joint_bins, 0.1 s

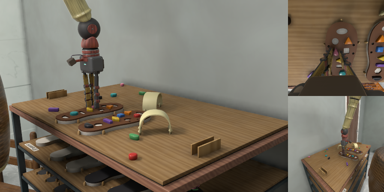R joints 20 11 56 88 0 25 -13, 484 -162 51, 0 0 -100, -13 -99 0, 24. Torso joints 347. Base. Camera -279 -1153 369, 71 67 -24, 68 -73 -3

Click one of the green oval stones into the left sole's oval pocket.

128 124 126 130 128 132 130 47 128 128 128 128
